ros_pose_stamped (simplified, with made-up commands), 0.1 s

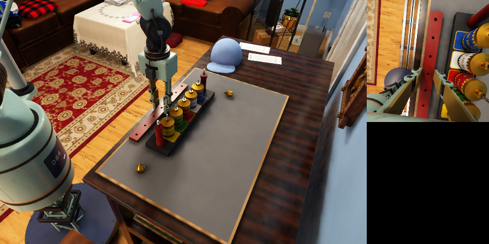R 534 200 37, 0 0 -100, 87 -49 0, 39. Camera 622 -562 707, 0 70 -71, 100 0 0
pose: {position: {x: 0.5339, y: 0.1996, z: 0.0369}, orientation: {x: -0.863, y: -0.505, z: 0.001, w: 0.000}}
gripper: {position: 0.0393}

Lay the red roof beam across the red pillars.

pose: {position: {x: 0.5357, y: 0.1992, z: 0.0636}, orientation: {x: -0.863, y: -0.505, z: 0.000, w: 0.000}}
gripper: {position: 0.0304}
